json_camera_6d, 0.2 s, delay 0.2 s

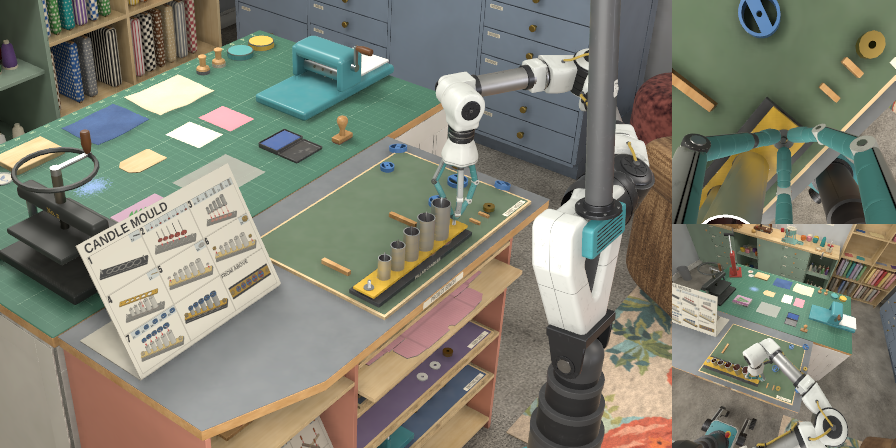R 287 -28 2489, 0 83 55, 87 27 -41, 10, tips 0 -11 199, 10 5 200, -11 7 200. Base. Camera 2275, 1 -83 -55
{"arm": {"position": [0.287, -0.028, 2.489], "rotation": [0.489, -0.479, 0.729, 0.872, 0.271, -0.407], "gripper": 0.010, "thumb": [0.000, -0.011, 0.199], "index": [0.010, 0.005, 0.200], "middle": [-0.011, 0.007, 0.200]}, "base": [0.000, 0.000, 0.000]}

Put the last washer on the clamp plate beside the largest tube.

{"arm": {"position": [0.287, -0.013, 2.499], "rotation": [0.489, -0.479, 0.729, 0.872, 0.272, -0.406], "gripper": 0.000, "thumb": [0.000, -0.005, 0.197], "index": [-0.002, -0.001, 0.196], "middle": [-0.002, 0.001, 0.196]}, "base": [0.000, 0.000, 0.000]}
